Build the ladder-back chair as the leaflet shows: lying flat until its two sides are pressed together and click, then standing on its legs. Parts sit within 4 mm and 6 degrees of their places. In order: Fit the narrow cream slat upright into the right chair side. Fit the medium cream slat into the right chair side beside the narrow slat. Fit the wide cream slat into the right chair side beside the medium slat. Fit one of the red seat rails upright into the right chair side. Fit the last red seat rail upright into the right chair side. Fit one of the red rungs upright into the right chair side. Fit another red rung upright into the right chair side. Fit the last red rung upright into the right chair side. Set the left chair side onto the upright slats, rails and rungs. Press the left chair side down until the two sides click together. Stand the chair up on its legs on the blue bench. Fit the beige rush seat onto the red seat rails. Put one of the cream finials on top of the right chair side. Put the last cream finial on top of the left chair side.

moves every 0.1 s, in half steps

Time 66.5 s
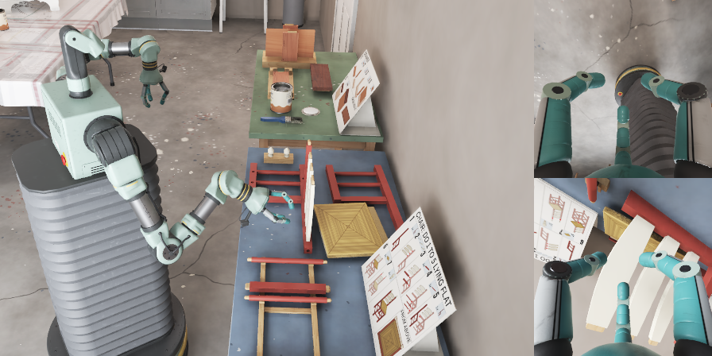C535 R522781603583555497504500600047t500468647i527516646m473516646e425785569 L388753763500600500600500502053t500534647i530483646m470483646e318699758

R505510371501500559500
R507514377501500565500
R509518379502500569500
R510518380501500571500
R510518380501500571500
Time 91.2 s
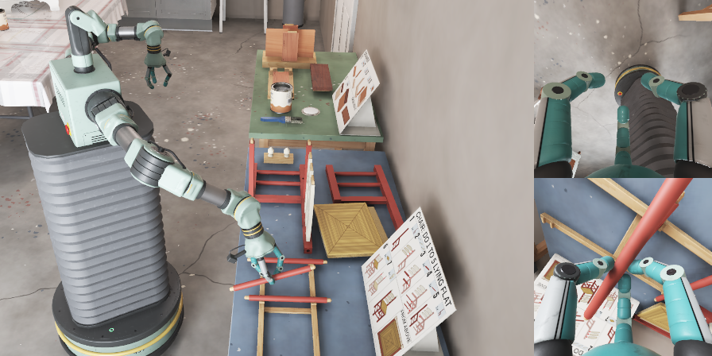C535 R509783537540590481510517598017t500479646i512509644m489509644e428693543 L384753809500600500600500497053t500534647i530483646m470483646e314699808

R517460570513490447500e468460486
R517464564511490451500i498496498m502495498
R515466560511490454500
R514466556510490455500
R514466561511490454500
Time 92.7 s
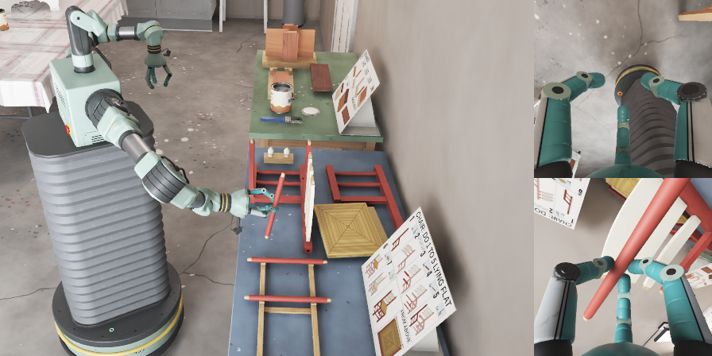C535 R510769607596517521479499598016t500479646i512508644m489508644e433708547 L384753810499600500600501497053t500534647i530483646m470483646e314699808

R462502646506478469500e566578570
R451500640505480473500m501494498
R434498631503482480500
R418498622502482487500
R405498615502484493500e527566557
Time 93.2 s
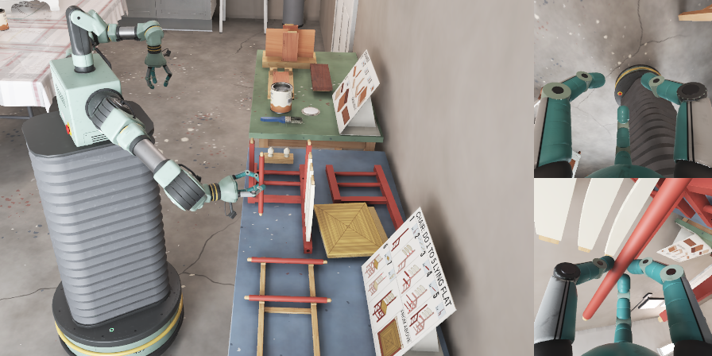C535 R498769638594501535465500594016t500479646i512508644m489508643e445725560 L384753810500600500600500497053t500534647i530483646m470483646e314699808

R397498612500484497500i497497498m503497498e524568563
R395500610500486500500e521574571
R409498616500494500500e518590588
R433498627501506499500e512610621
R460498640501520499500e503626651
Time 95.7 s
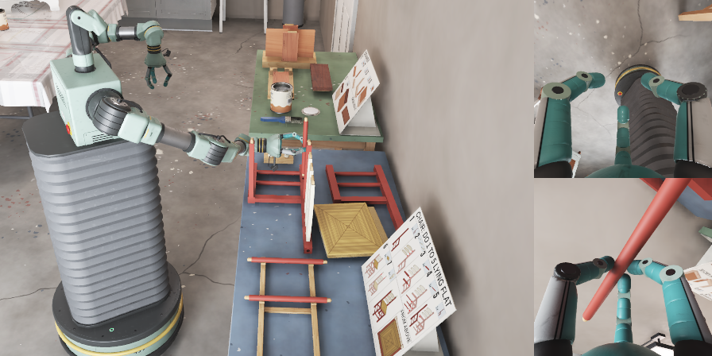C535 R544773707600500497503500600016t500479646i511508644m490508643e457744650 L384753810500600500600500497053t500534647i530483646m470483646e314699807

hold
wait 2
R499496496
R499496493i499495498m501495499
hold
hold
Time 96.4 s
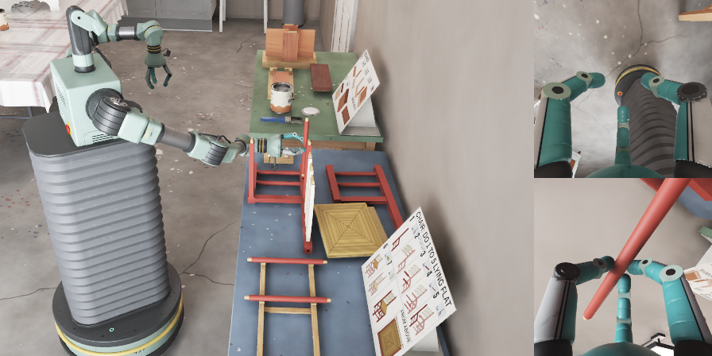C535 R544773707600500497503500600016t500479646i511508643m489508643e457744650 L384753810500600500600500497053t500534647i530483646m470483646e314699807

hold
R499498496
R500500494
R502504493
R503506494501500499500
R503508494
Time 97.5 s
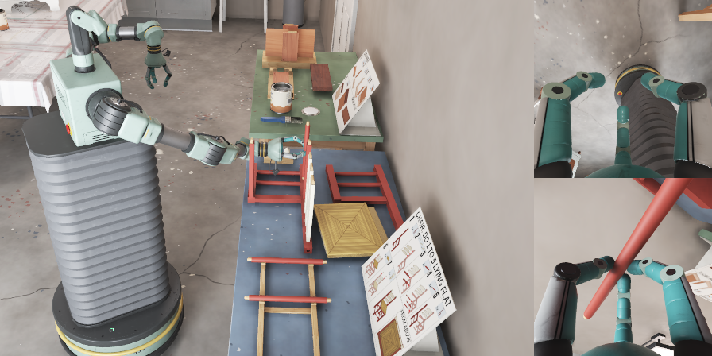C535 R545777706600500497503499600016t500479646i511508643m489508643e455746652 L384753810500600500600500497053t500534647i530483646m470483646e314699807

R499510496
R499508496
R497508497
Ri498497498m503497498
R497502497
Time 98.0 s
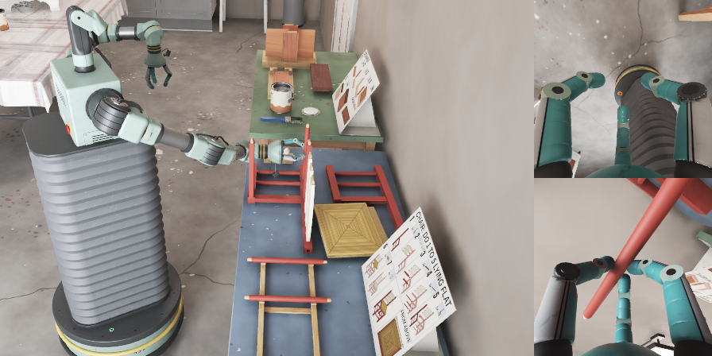C535 R545780706600499497503499600016t500479646i511508643m489508643e454747654 L384753810500600500600500497053t500534647i530483646m470483646e314699807

hold
hold
Rt500506497i499497499m502496498
Rt500503499i500499500m501498500
Rt500499500i501500500m499500500
Rt500498500i502501500m498501500
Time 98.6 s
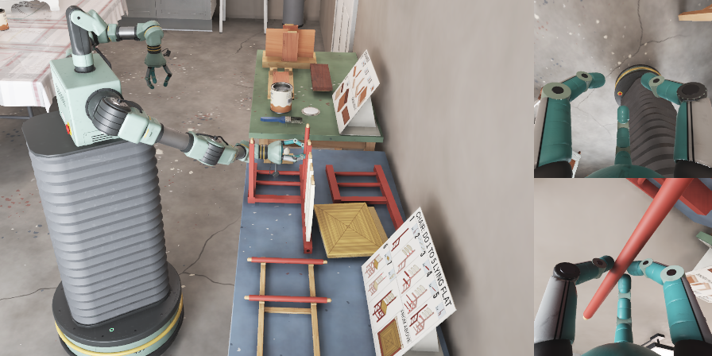C535 R545780706600499497503499600017t500478646i510509643m489509644e454747654 L384753810500600500600500497053t500534647i530483646m470483646e314699808

Rt500497500i503501500m497502500
Rt500496500i504502500m496502500
Rt500494500i509504502m491504502
Ri510504503m490504502
Ri509503503m491503502
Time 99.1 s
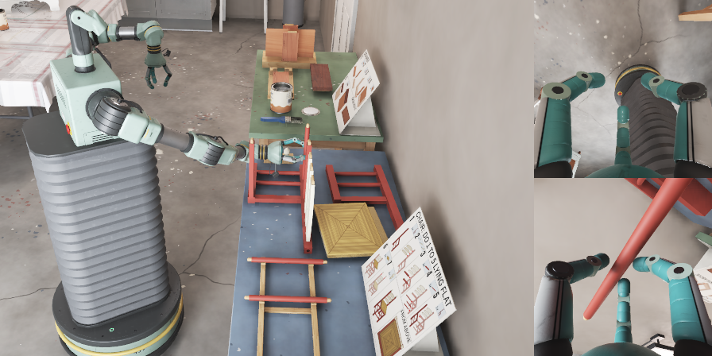C535 R545780706600500497503499600035t500471646i520513645m480513645e454747654 L384753810500600500600500497053t500534647i530483646m470483646e314699807

Ri506502502m494502502
R497496497i504501501
R477496497m498501501
R451496497e503510477
R422496497m499500500e502522462
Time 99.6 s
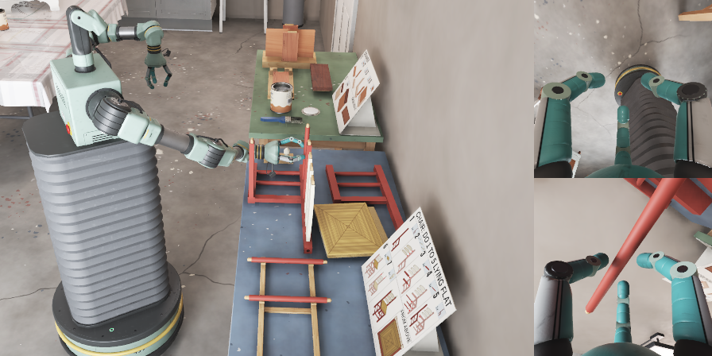C535 R540780706600500497503499600042t500471646i525514646m475515647e454748651 L384753810500600500600500497053t500534647i530483646m470483646e314699807

R405494499e495528463
R385490498e487540460
R367486497e477548461
R354482492500498500500e469556458
R348484485499494499500e462560457
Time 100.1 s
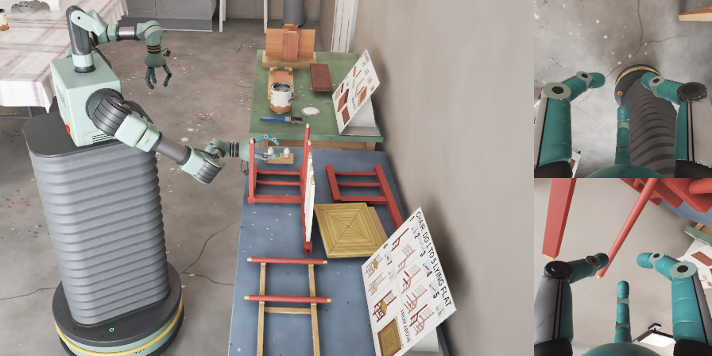C535 R513778707600501498502500600042t500471646i525514646m475515647e451757641 L384753810500600500600500497053t500534647i530483646m470483646e314699807

R348486476499490499500e459558451
R351490468500486497500e456556445
R363490454501482499500e462546434
R378492439500478500500e472534419
R412492410499472501500e500504384
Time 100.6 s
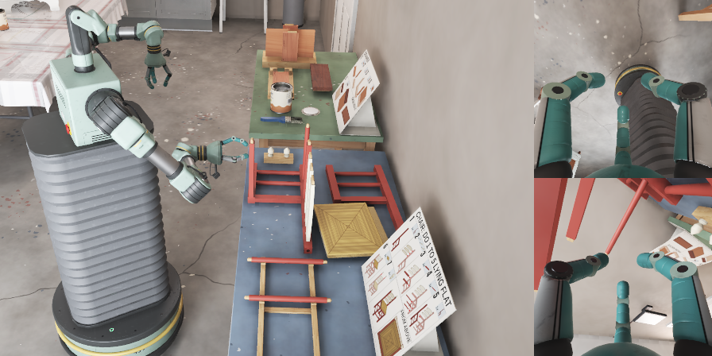C535 R483776699599501512488500599042t500471646i525514646m475515647e443768626 L384753810500600500600500497053t500534647i530483646m470483646e314699808

R448494381498468504500e526468351
R480494357497464506500e546426322
R494494346498462507500e546392310
R507492345497464508500e535368313
R515494348497468511500e516356325
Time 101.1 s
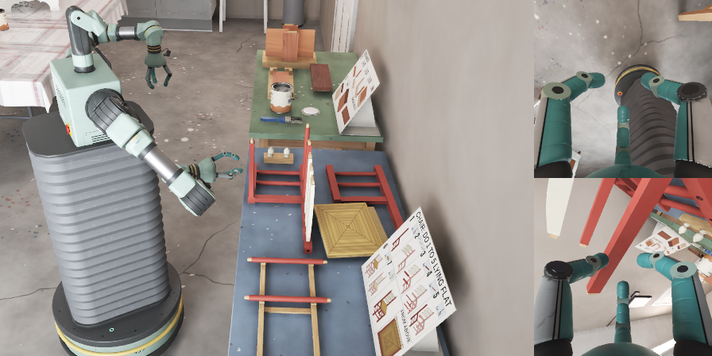C535 R478775669592507538462500592042t500471646i525514646m475515647e449752589 L384753810500600500600500497053t500534647i530483646m470483646e314699808

R538494359495484518500e501362353
R561494370492500524500e490374382
R585494381489514529500e485388412
R598494385488522531500e482398426
R599496387486526532500e478408436
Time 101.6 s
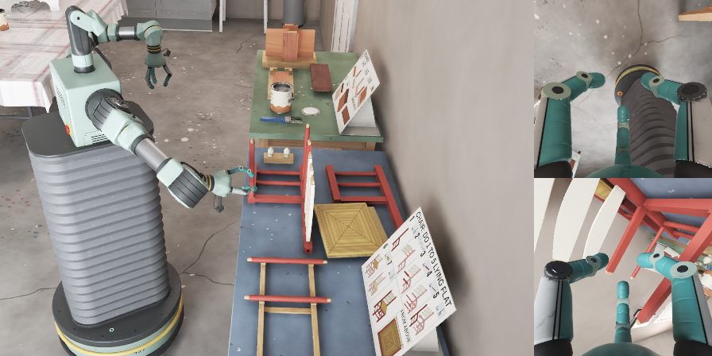C535 R494775641590527533466499594042t500471646i525514646m475515647e447725563 L384753810500600500600500497053t500534647i530483646m470483646e314699808

R595496385486526535500e472418444
R580500378485526539500
R563506371482524545500
R543516362479524550500
R531520358477524555500
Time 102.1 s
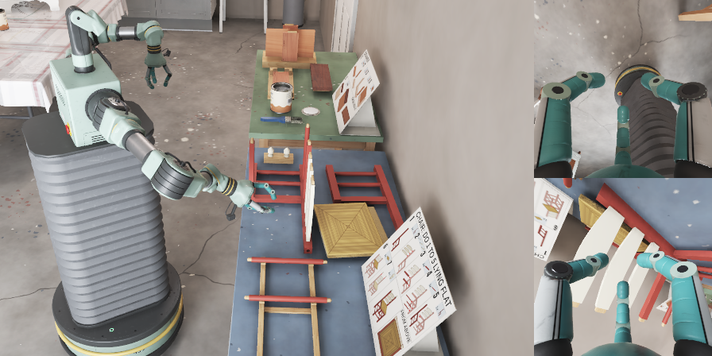C535 R508778612580558511484503599042t500471646i525514646m475515647e439708550 L384753810500600500600500497053t500534647i530483646m470483646e314699808

R524524356476524559500
R521524356476522559500
R518526356476522559500
R519526355476522559500
R518528356477524560500
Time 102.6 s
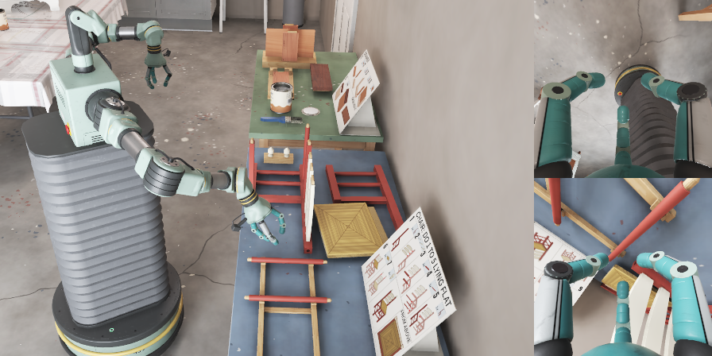C535 R512785579547587486497517599042t500471646i525514646m475515647e434703546 L384753810500600500600500497053t500534647i530483646m470483646e314699808

R519528358477524560500
R516526366479522556500
R516524377480520552500e568520560
R513526394482516545500
R511536418485512534500
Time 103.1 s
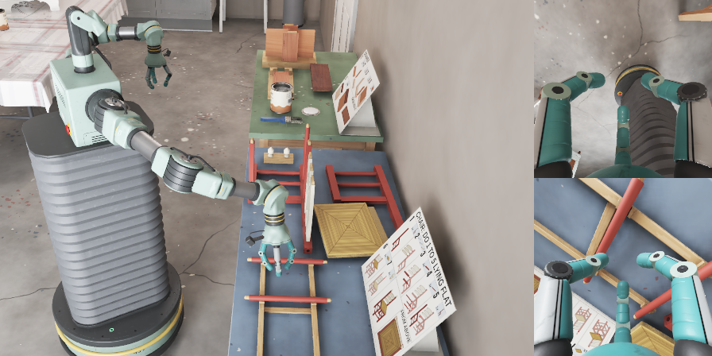C535 R515792551507595470503530595042t500471646i525514646m475515647e445707556 L384753809499600500600501497053t500534647i530483646m470483646e314699808

R504544446490508521500
R501534472494506511500
hold
hold
hold
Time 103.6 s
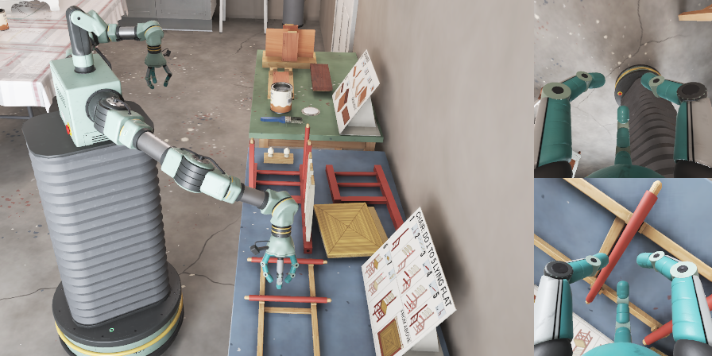C535 R515797545498594467503534594042t500471646i525514646m475515647e452712563 L384753809500600500600500497053t500534647i530483646m470483646e314699807

hold
hold
hold
R498496504
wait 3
R497502500
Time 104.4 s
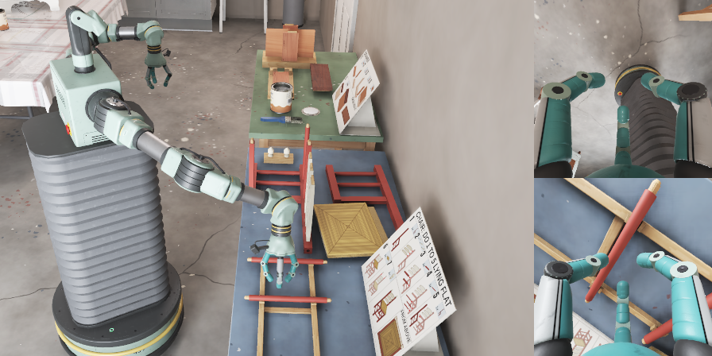C535 R515797546498594466503534594042t500471646i525514646m475515647e452712563 L384753809500600500600500497053t500534647i530483646m470483646e314699808

R497522491499498499500
R496544482
R496552479
R496546482
R498536486
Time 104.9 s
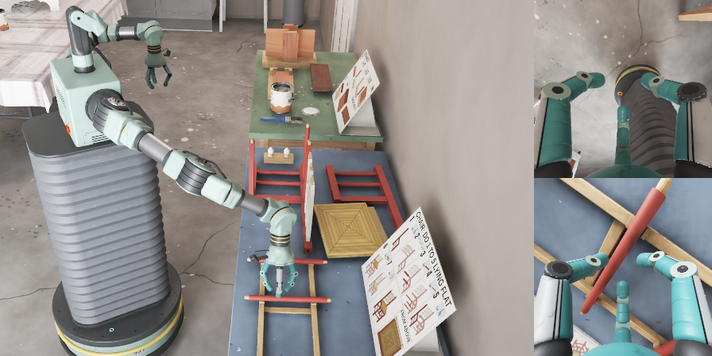C535 R515806543499594466503534594042t500471646i525514646m475515647e453717566 L384753809500600500600500497053t500534647i530483646m470483646e314699808

R496528487
R497518491
hold
hold
hold
Rt500503500i497498500m504498500
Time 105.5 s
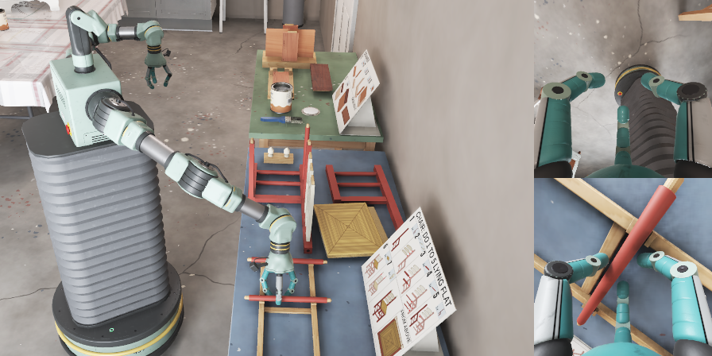C535 R515810541499594466503534594042t500471646i525514646m475515647e454720568 L384753809500600500600500497053t500534647i530483646m470483646e314699807

Rt500511500i490494500m510494500
Rt500511500m510494500
Rt500511500i491495500m509495500
Rt500501498i498499498m502499498
R497498503t500504497i496497496m504497496
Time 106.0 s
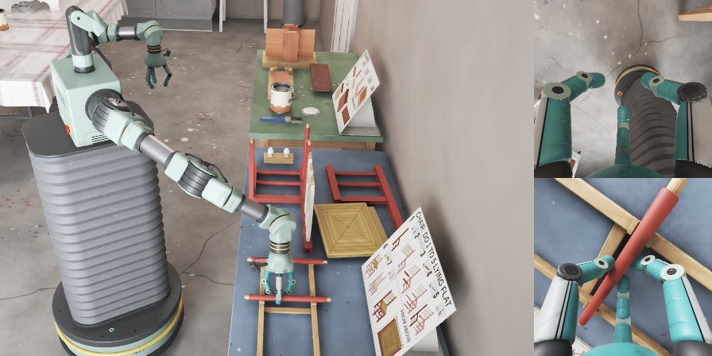C535 R514810541499594466503534594022t500479648i515510647m485510647e454720568 L384753809500600500600500497053t500534647i530483646m470483646e314699808

Rt500506496i494495495m506495495
Ri496496497m505496497
Rt500510496i496496498m504496498
Ri498496499m502496499
hold
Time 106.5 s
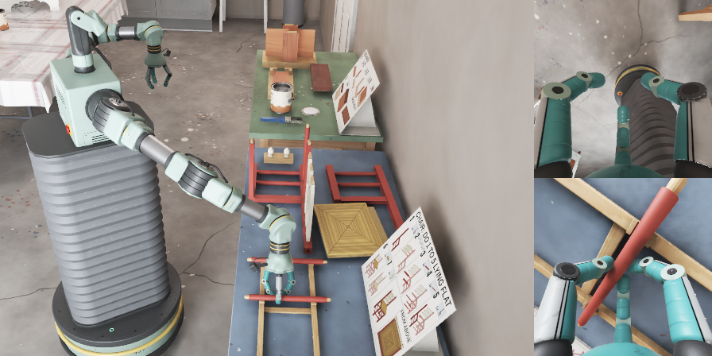C535 R514810541499594466503534594018t500479646i512508644m488508644e454720568 L384753809499600500600501497053t500534647i530483646m470483646e314699808

hold
R499462501
R498428504500500497500
R498408513503498489500t500510496i499495499m501495499
R497414523508496476500
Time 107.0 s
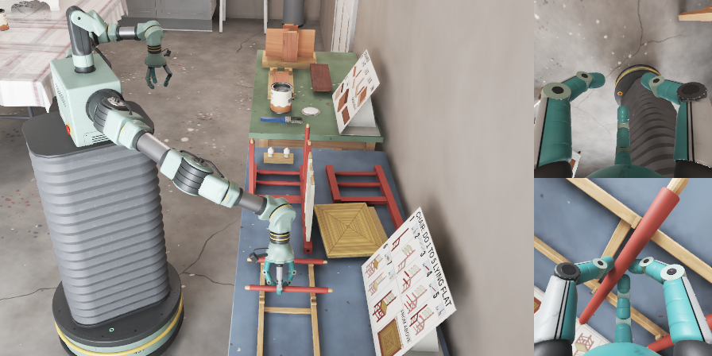C535 R515799542503594466503533594018t500479646i513508644m488508644e451714563 L385753809499600500600501497053t500534647i530483646m470483646e314699807

R496430540511494459500
R499444554516492447500
R500452566519488438500
R498456571520488434500
R498458571520488434500i500494499m500494499
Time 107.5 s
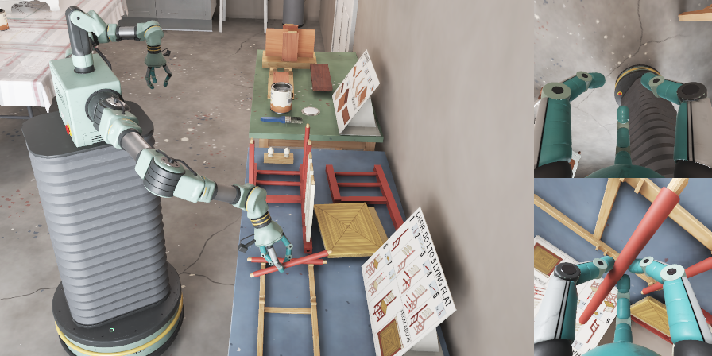C535 R517788555544587478508521597018t500480646i513508644m488508645e434704546 L384753809500600500600500497053t500534647i530483646m470483646e314699808

R500460569520488437500
R500462566518488441500
R500464564517488442500t500508497i495496497m505496497
R497468566517486442500
R492472582517484442500
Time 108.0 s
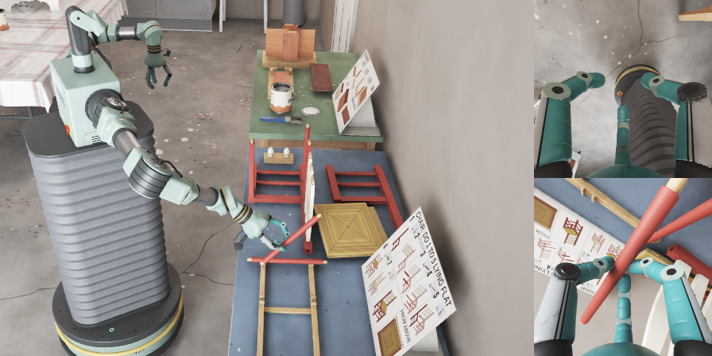C535 R518780570579561493505506600017t500480646i511509644m489509644e426701541 L384753809499600500600500497053t500534647i530483646m470483646e314699808

R485478603517480445500
R476484625514476448500
R468492641513474452500
R464496648510472455500e571550554
R461500650508472456500e577558567
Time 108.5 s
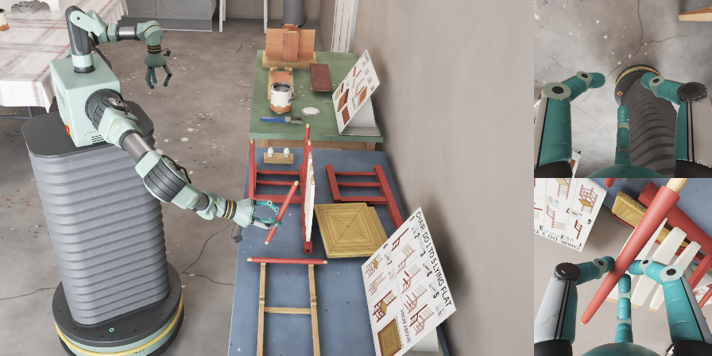C535 R513777599595528513487498599016t500480646i511509644m489509644e434708547 L384753810499600500600500497053t500534647i530483646m470483646e314699808

R461498650508472456500
R455502647507472461500
R447502642507474466500
R433500633505478473500m502494498e542574573
R415498625503482483500e534566567
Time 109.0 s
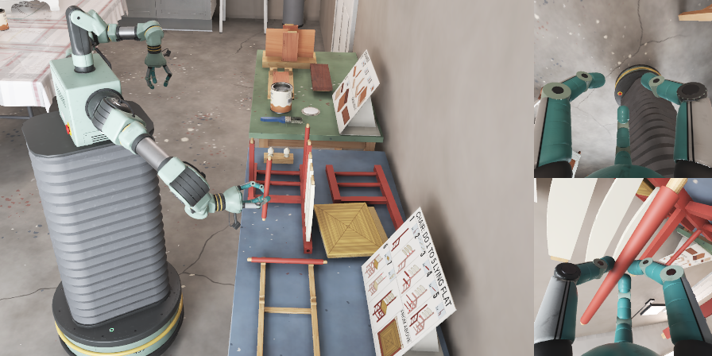C535 R502777631595502532468500595016t500480646i511509643m489509644e448723563 L384753810499600500600501497053t500534647i530483646m470483646e314699808

R402498618502484493500e525562564
R394498612500484497500m504496498e517564561
R397498612501484499500e514568567
R408498618501486499500e513574581
R430498627e514574599
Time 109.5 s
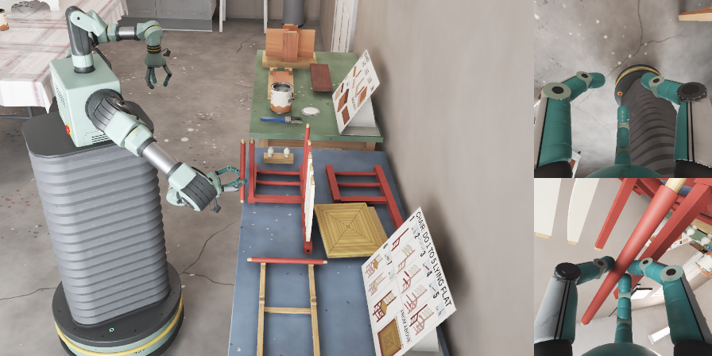C535 R481777658590500543457500590016t500480646i511508643m490509644e452738577 L384753810500600500600500497053t500534647i530483646m470483646e314699808

R458498639e515572618
R482498649500500500500e514566633
R496498656500502500500e509558640
R499498656500504500500m502495498e503548646
R500496654500504500500e498538648
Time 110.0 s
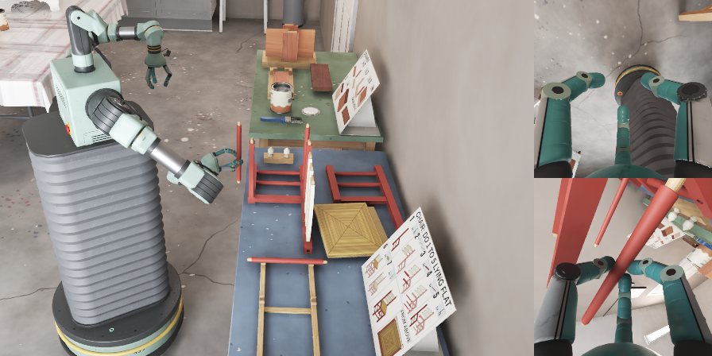C535 R478778692591499542458500591015t500480646i511508643m490509644e455753605 L384753810500600500600500497053t500534647i530483646m470483646e314699808

R505498647500506500500e492528646
R518502635500506500500
R538508607500510500500
R567516574500514500500
R572518541499516501500e498488562
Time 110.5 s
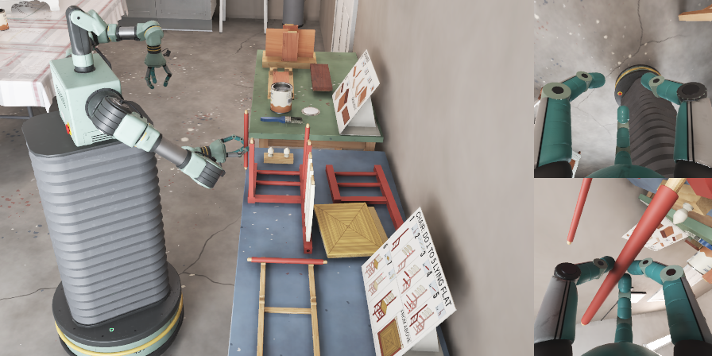C535 R487780717594499534466501594015t500480646i511508643m490509644e453757633 L384753810500600500600500497053t500534647i530483646m470483646e314699807

R551512515
R521504502
hold
Rm501494498
hold
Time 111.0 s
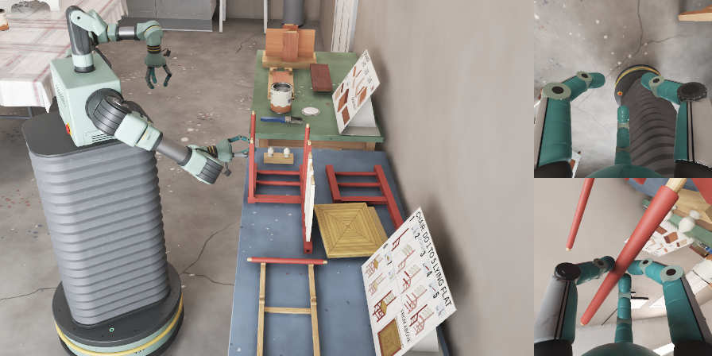C535 R491781718595500531469501595015t500480646i511508643m490508644e453755637 L384753810500600500600500497053t500534647i530483646m470483646e314699808

hold
Rm503496498
R500498494
hold
hold
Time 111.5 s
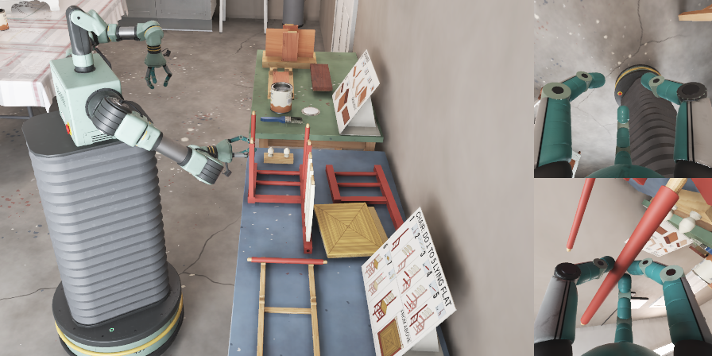C535 R492781718595500531469501595015t500480646i511508643m490509644e454755636 L384753810500600500600500497053t500534647i530483646m470483646e314699808

hold
hold
R500502497504500499500
R502504496506500497500
R502508496506500497500
R504508496506502497500
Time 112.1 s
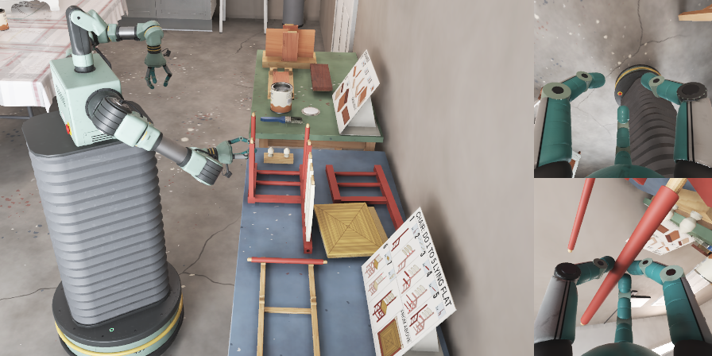C535 R492782718595498531469499595015t500480646i511508643m490509644e453756636 L384753810500600500600500497053t500534647i530483646m470483646e314699807

R503510497
R500510497
R499510496
R499510496
R500510497
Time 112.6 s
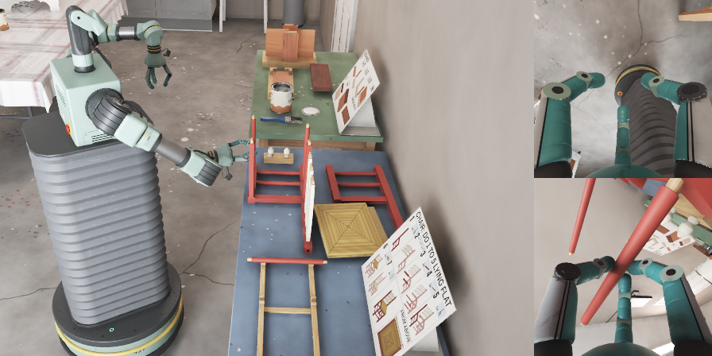C535 R492785717595497530469498595015t500480646i511508643m490509644e451758637 L384753810500600500600500497053t500534647i530483646m470483646e314699807

R500510497
R499510499
R499508499
R499506499
hold
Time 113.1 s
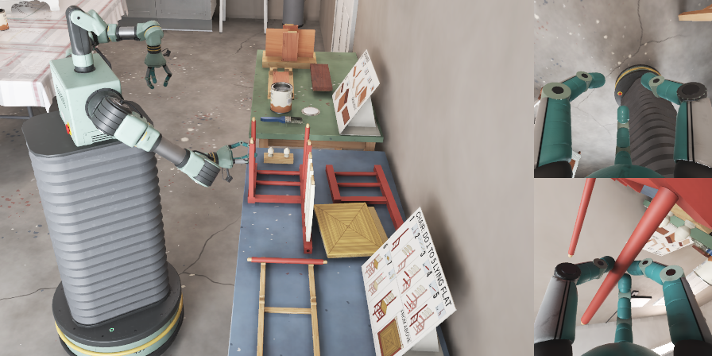C535 R492787718595496530470498595015t500480646i510508643m490509644e450759638 L384753810500600500600500497053t500534647i530483646m470483646e314699807

Rm502494498
hold
hold
R500498497500500500500
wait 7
Rt500506497i499497499m502496498
Rt500502499i500499499m501499499
Rt500499500i501500500m499500500
Rt500498500i502501500m498501500
Rt500497500i503502500m497501500
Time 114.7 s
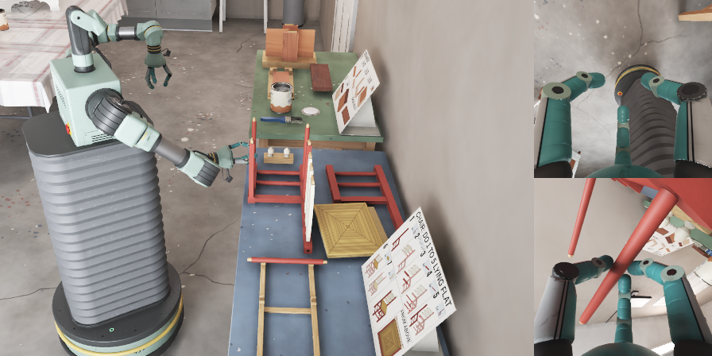C535 R493787717595496530469498595019t500477646i511509643m489509644e450759638 L384753810500600500600500497053t500534647i530483646m470483646e314699808

Rt500496500i504502501m496502501
Rt500493500i510504502m490505502
Rt500495500i511504503m489504502
Ri510503502m491503502
Ri506502502m494502501
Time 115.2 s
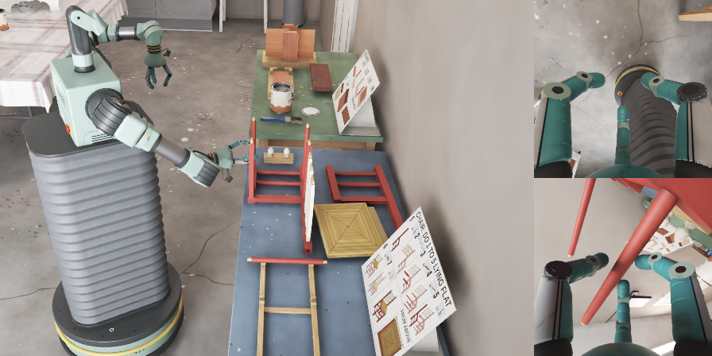C535 R492787717595496530469498595039t500471646i523514646m477514646e450759638 L384753810500600500600500497053t500534647i530483646m470483646e314699807

R494496497
R473498489
R451502478
R439502456499498501500i501500500
R444496435499496501500e499514438
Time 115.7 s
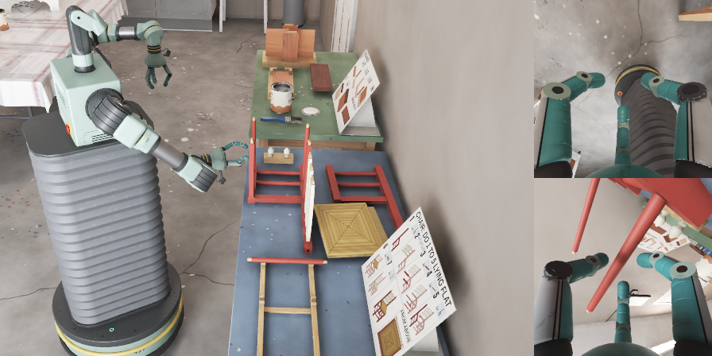C535 R484788713595497531469498595042t500471646i525514647m475515646e448762634 L384753810500600500600500497053t500534647i530483646m470483646e314699807

R462490399498492504500e517494401
R477486368497488506500e529472371
R488484346496486507500e531454347
R491482340496486507500e527440345
R491482340496486507500e518430348
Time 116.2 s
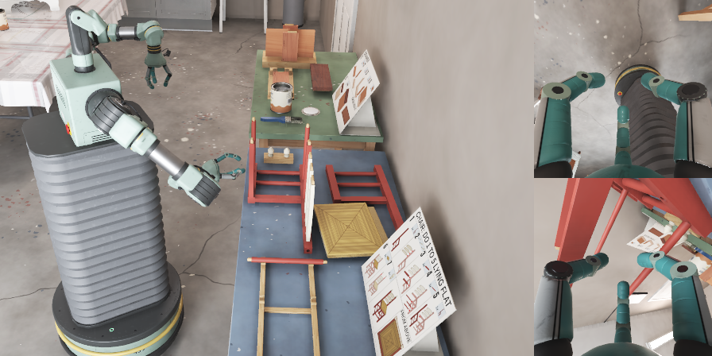C535 R479785684592503540460499592043t500471646i525514647m475515646e453756606 L384753810500600500600500497053t500534647i530483646m470483646e314699808

R493482344494486508500e509420353
R505484349494492511500e502410360
R526486356493498515500e496402374
R556490367492508521500e493398394
R581492376489518527500e492398411
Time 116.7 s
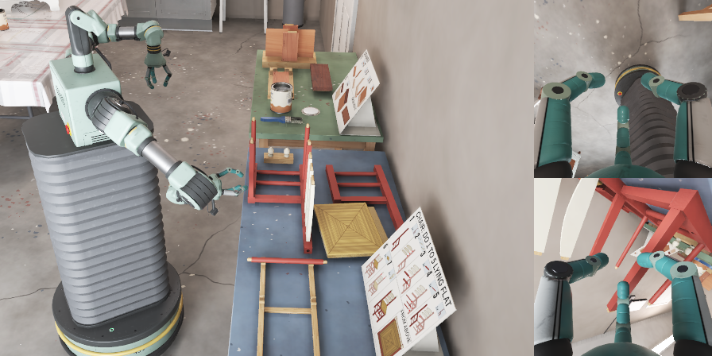C535 R484783652589516542458499591043t500471646i525514647m475515646e453736576 L384753810500600500600500497053t500534647i530483646m470483646e314699807

R598492382488524531500e489400425
R601494385486526532500e485404432
R595496388488526536500
R585498392488524542500
R568500397487520551500
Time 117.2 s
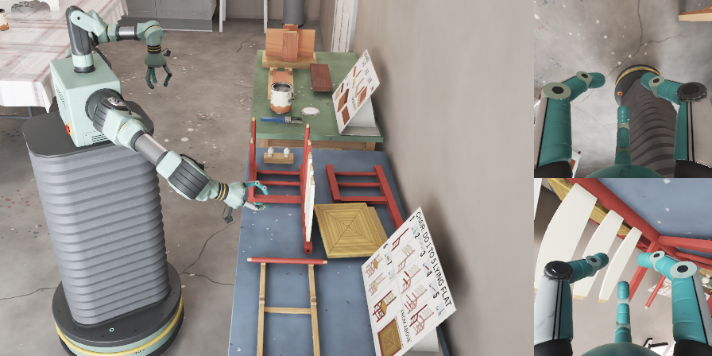C535 R505784627587544522476499597043t500471646i525514647m475515646e448715560 L384753810500600500600500497053t500534647i530483646m470483646e314699808

R548502405490518556500
R532504415491514561500
R525506421493514559500
R522506427493512559500
R520508428494512558500
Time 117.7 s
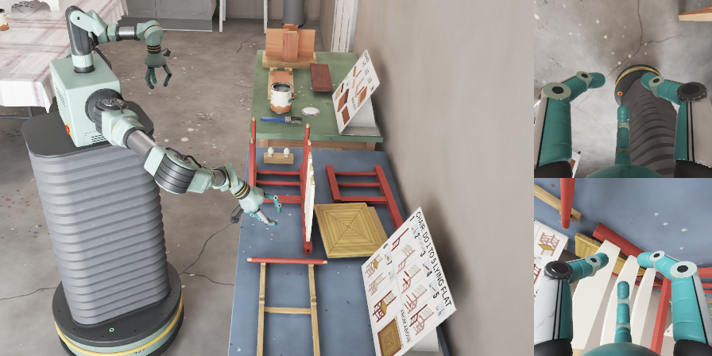C535 R511786607561578510489497599043t500471646i526514647m475515646e441705552 L384753810500600500600500497053t500534647i530483646m470483646e314699808

R519508430494510558500
R517510428494510558500
R519510427494512561500
R520510426494512564500
R520512426494512564500
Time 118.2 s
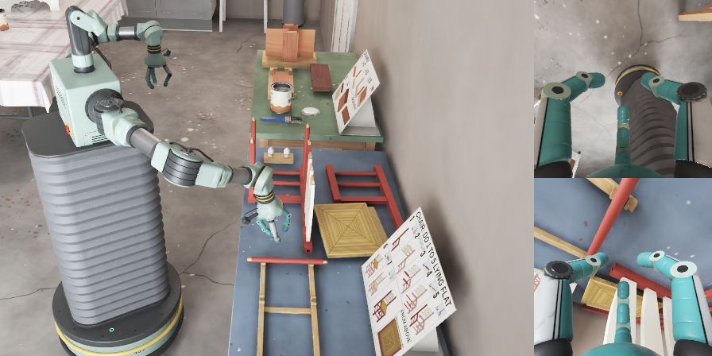C535 R515790590521598502499498600043t500471646i526514647m475515646e445702556 L384753809500600500600500497053t500534647i530483646m470483646e314699808

R514524442496510551500
R510538461498506535500
R503534480498504518500
hold
hold
